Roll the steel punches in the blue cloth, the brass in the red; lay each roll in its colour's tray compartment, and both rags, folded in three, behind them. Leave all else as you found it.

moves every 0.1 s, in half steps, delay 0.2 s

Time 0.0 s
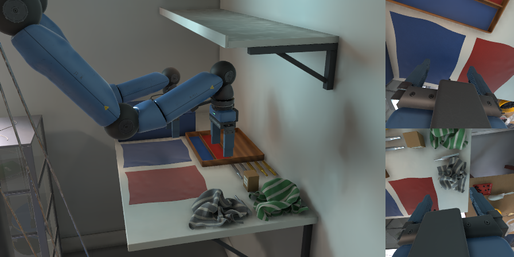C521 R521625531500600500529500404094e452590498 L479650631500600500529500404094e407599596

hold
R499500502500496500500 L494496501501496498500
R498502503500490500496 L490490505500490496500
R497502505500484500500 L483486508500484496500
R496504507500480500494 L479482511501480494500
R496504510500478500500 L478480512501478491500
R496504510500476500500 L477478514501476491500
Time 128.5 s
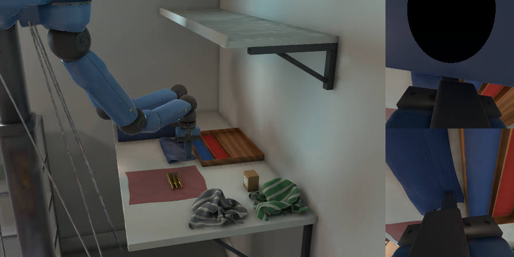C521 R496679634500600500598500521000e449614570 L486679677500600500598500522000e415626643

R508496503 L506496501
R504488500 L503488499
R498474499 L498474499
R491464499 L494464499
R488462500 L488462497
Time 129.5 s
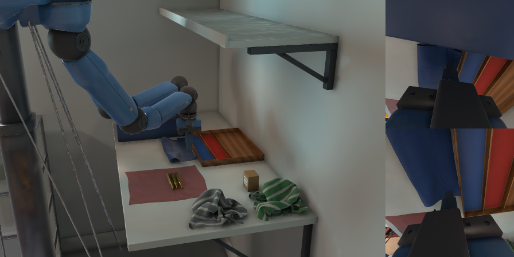C521 R496670634500600500598500521000e448614569 L486670677500600500598500522000e415626643

R501496487500500500510 L497498498500500500510
R502494471500500500508 L493498496500500500520
R502492459 L491498492
R504492453500500500510 L490498489500500500530
R505494451 L490498486
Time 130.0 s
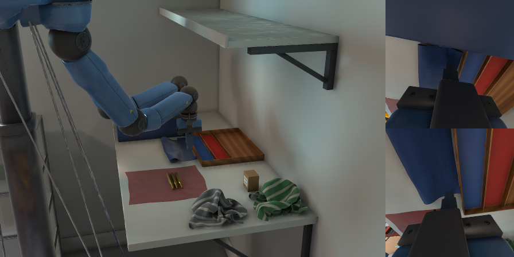C521 R496669628500600500598500521004e447617566 L485669676500600500598500522006e414626643

R507496448499500502503 L490498486500500500516
R507498443 L489500484
R509500437498500499510 L487502480500500500506
R510502428 L483502475
R512502420500500500513 L480504471500500500506
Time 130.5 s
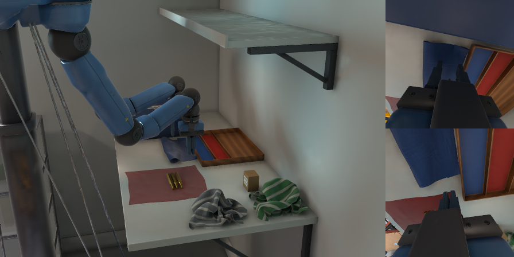C521 R498668613500600500598500521006e444622556 L482669672500600500598500522042e410628640

R514504414 L481506467
R513506411500500500508 L480506464500500500506
R513506411 L480508464
R515504412498500499503 L481508467500500500506
R515504415 L481506469
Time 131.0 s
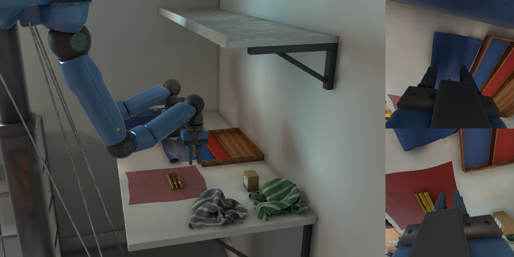C521 R502669592500600500598500521022e439627543 L477671663500600500598500522054e403630636

R512504420500500500504 L483506471500500500506
R511504426 L489504476
R510504435497500501503 L490504482
R509504449
R507504462
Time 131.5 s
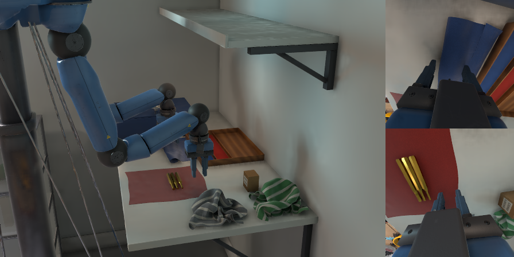C521 R505670570500600500598500521032e435629535 L473672656500600500598500522066e398631633

R504502479500500500500
hold
R500498500
hold
hold
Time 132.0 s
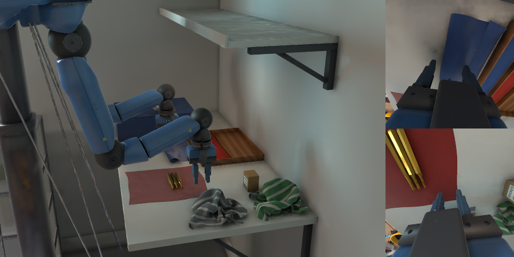C521 R507671564500600500598500521032e435630534 L473673655500600500598500522066e398631633

hold
L503506499500500500496
L504514500
L504520500
L502520501
L500516500
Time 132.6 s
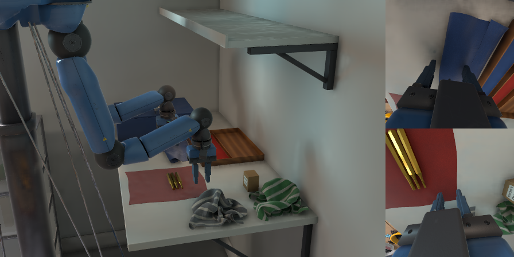C521 R507671564500600500598500521032e435630534 L473675655500600500598500522062e398631633

L498514499
L498508499
L500506500
hold
hold
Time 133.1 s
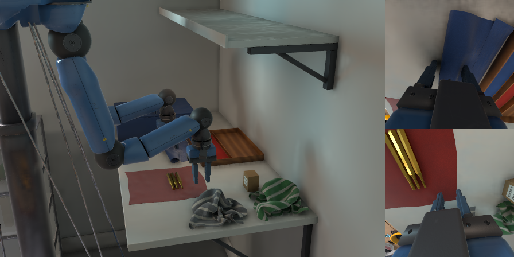C521 R507670564500600500598500521032e435630534 L473679655500600500598500522062e397631633

L498500499500500500496
hold
hold
hold
hold
